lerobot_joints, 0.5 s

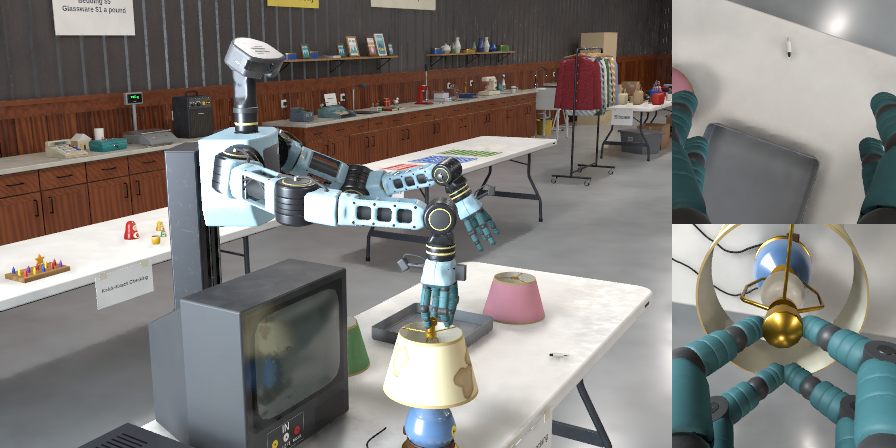R joints 80 53 -81 49 -95 87 104, 560 -486 306, 0 1 -100, 30 95 0, 20, tips 19 -19 130, 19 18 131, -19 6 127, -19 -5 127. L joints 60 16 -46 64 -144 75 -68, 699 131 330, 52 -9 -85, -16 -99 0, 112, tips 19 66 131, 19 -66 131, -19 -66 131, -19 66 131. Torso joints 827. Base. Camera 544 -2034 857, -12 97 -22, 99 12 -2
{"right_j1.pos": 80.5, "right_j2.pos": 52.7, "right_j3.pos": -81.4, "right_j4.pos": 49.1, "right_j5.pos": -94.7, "right_j6.pos": 87.1, "right_j7.pos": 103.6, "right_grip.pos": 18, "right_thumb_x.pos": 18.7, "right_thumb_y.pos": -18.9, "right_thumb_z.pos": 130.3, "right_index_x.pos": 18.6, "right_index_y.pos": 17.7, "right_index_z.pos": 130.6, "right_middle_x.pos": -18.6, "right_middle_y.pos": 5.8, "right_middle_z.pos": 127.0, "right_ring_x.pos": -18.6, "right_ring_y.pos": -5.5, "right_ring_z.pos": 126.9, "left_j1.pos": 60.5, "left_j2.pos": 15.6, "left_j3.pos": -45.7, "left_j4.pos": 64.3, "left_j5.pos": -144.2, "left_j6.pos": 74.9, "left_j7.pos": -67.9, "left_grip.pos": 100, "left_thumb_x.pos": 18.6, "left_thumb_y.pos": 66.1, "left_thumb_z.pos": 131.1, "left_index_x.pos": 18.6, "left_index_y.pos": -66.1, "left_index_z.pos": 131.0, "left_middle_x.pos": -18.6, "left_middle_y.pos": -66.1, "left_middle_z.pos": 131.0, "left_ring_x.pos": -18.6, "left_ring_y.pos": 66.1, "left_ring_z.pos": 131.1, "t1.pos": 826.6, "forward.pos": 0.0, "left.pos": 0.0, "turn_left.pos": 0.0}

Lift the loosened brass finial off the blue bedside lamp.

{"right_j1.pos": 79.9, "right_j2.pos": 56.0, "right_j3.pos": -81.6, "right_j4.pos": 58.5, "right_j5.pos": -94.6, "right_j6.pos": 87.1, "right_j7.pos": 31.4, "right_grip.pos": 5, "right_thumb_x.pos": 18.6, "right_thumb_y.pos": -3.9, "right_thumb_z.pos": 125.0, "right_index_x.pos": 18.6, "right_index_y.pos": -6.2, "right_index_z.pos": 119.6, "right_middle_x.pos": -18.6, "right_middle_y.pos": -5.2, "right_middle_z.pos": 121.5, "right_ring_x.pos": -18.6, "right_ring_y.pos": 5.5, "right_ring_z.pos": 121.4, "left_j1.pos": 60.5, "left_j2.pos": 15.6, "left_j3.pos": -45.7, "left_j4.pos": 64.2, "left_j5.pos": -144.2, "left_j6.pos": 74.9, "left_j7.pos": -68.0, "left_grip.pos": 100, "left_thumb_x.pos": 18.6, "left_thumb_y.pos": 66.1, "left_thumb_z.pos": 131.0, "left_index_x.pos": 18.6, "left_index_y.pos": -66.2, "left_index_z.pos": 131.0, "left_middle_x.pos": -18.6, "left_middle_y.pos": -66.2, "left_middle_z.pos": 131.0, "left_ring_x.pos": -18.6, "left_ring_y.pos": 66.2, "left_ring_z.pos": 131.0, "t1.pos": 826.6, "forward.pos": 0.0, "left.pos": 0.0, "turn_left.pos": 0.0}
